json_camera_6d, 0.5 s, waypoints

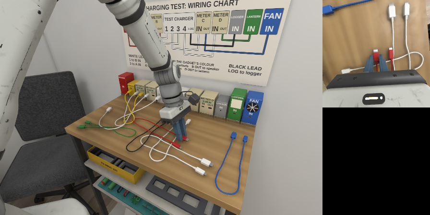R 72 98 591, 24 91 34, -64 41 -65, 16. Base. Camera 398, -5 -87 -50
{"arm": {"position": [0.072, 0.098, 0.591], "rotation": [0.731, 0.060, -0.679, -0.638, 0.411, -0.651], "gripper": 0.016}, "base": [0.000, 0.000, 0.000]}

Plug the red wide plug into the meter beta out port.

{"arm": {"position": [0.062, 0.040, 0.570], "rotation": [0.778, 0.019, -0.628, -0.571, 0.438, -0.694], "gripper": 0.000}, "base": [0.000, 0.000, 0.000]}
